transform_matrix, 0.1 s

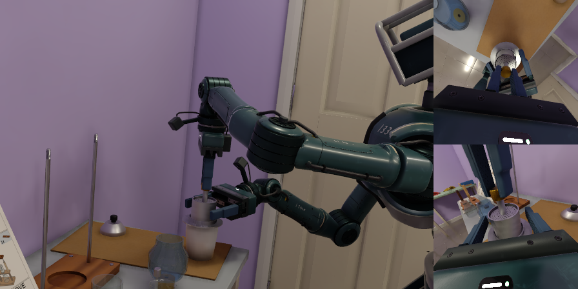R 494 159 122, 55 83 -9, 83 -56 1, 80. L 492 155 183, 0 0 -100, 35 -94 0, 21. Base. Camera 176 1342 515, 24 -95 -19, -96 -26 10
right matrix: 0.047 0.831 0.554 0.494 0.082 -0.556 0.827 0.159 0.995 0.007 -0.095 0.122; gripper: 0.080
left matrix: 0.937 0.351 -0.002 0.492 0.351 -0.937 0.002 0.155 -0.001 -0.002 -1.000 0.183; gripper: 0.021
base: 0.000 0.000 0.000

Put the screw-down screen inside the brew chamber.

left matrix: 0.937 0.351 -0.002 0.492 0.351 -0.937 0.002 0.155 -0.001 -0.003 -1.000 0.180; gripper: 0.011
